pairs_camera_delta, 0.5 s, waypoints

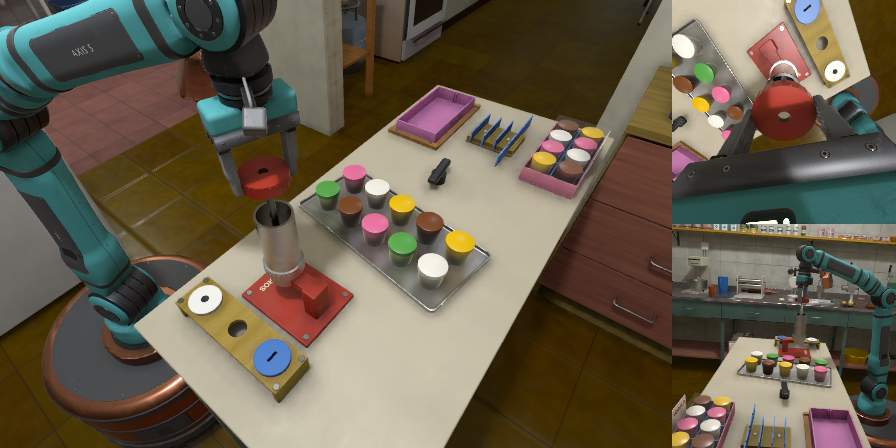R -102 -69 539, 4 69 72, -86 39 -32, 73. Base. Camera 642, -4 -69 -73

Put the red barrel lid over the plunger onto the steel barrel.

position x=+1 y=+7 z=+11 rotation rx=+0.5 ry=-2.0 rz=-1.7 grip=-3 | base forward=+0 left=+1 turn_left=+0.0
